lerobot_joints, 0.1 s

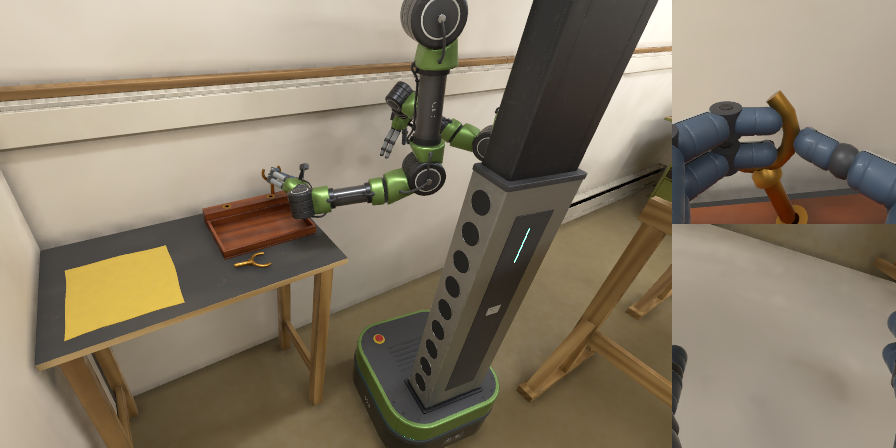R joints -38 11 100 -45 -105 -95, 494 -8 957, 12 2 -99, -50 86 -5, 126, tips 0 -75 146, 12 74 147, -12 74 147. L joints 72 -14 93 77 -87 -32, 398 493 956, 94 33 4, 32 -85 -42, 7, tips 0 14 127, 12 -9 130, -12 -11 130. Torso joints 713. Base. Camera -682 760 1526, 75 -34 -57, -37 -92 7
{"right_j1.pos": -37.5, "right_j2.pos": 10.6, "right_j3.pos": 99.5, "right_j4.pos": -44.8, "right_j5.pos": -104.5, "right_j6.pos": -94.5, "right_grip.pos": 100, "right_thumb_x.pos": 0.0, "right_thumb_y.pos": -74.9, "right_thumb_z.pos": 145.6, "right_index_x.pos": 11.5, "right_index_y.pos": 73.6, "right_index_z.pos": 146.7, "right_middle_x.pos": -11.5, "right_middle_y.pos": 73.7, "right_middle_z.pos": 146.7, "left_j1.pos": 72.0, "left_j2.pos": -14.3, "left_j3.pos": 92.7, "left_j4.pos": 76.8, "left_j5.pos": -87.1, "left_j6.pos": -32.4, "left_grip.pos": 6, "left_thumb_x.pos": 0.0, "left_thumb_y.pos": 14.4, "left_thumb_z.pos": 127.3, "left_index_x.pos": 11.5, "left_index_y.pos": -9.5, "left_index_z.pos": 129.5, "left_middle_x.pos": -11.5, "left_middle_y.pos": -10.8, "left_middle_z.pos": 129.6, "t1.pos": 713.3, "forward.pos": 0.0, "left.pos": 0.0, "turn_left.pos": 0.0}

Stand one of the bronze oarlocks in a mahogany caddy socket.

{"right_j1.pos": -37.5, "right_j2.pos": 10.6, "right_j3.pos": 99.6, "right_j4.pos": -44.8, "right_j5.pos": -104.5, "right_j6.pos": -94.5, "right_grip.pos": 100, "right_thumb_x.pos": 0.0, "right_thumb_y.pos": -74.8, "right_thumb_z.pos": 145.6, "right_index_x.pos": 11.5, "right_index_y.pos": 73.6, "right_index_z.pos": 146.8, "right_middle_x.pos": -11.5, "right_middle_y.pos": 73.6, "right_middle_z.pos": 146.8, "left_j1.pos": 70.5, "left_j2.pos": -14.0, "left_j3.pos": 90.8, "left_j4.pos": 80.5, "left_j5.pos": -84.9, "left_j6.pos": -32.4, "left_grip.pos": 0, "left_thumb_x.pos": 0.0, "left_thumb_y.pos": 6.8, "left_thumb_z.pos": 122.6, "left_index_x.pos": 11.5, "left_index_y.pos": -0.1, "left_index_z.pos": 124.0, "left_middle_x.pos": -11.5, "left_middle_y.pos": -4.4, "left_middle_z.pos": 125.7, "t1.pos": 713.3, "forward.pos": 0.0, "left.pos": 0.0, "turn_left.pos": 0.0}
